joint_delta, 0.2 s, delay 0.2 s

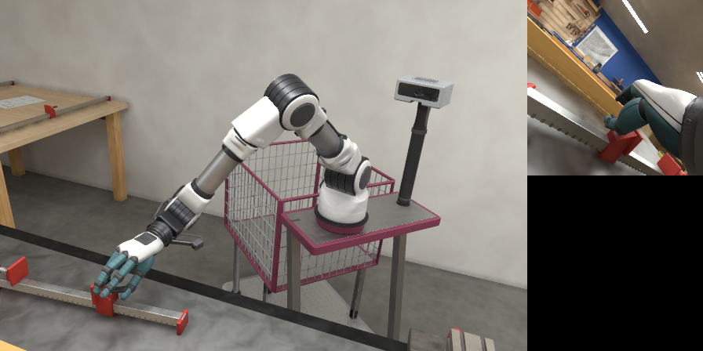R joints 62 46 -28 107 -36 -61 25, 466 -813 70, 29 -59 -75, 55 -54 64, 49, tips 27 42 121, 21 106 124, 4 106 125, -12 51 119. Camera 1209 -861 667, -82 41 -41, 42 90 6

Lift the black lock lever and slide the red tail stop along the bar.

R555490542458387545698491t506510496r500496498
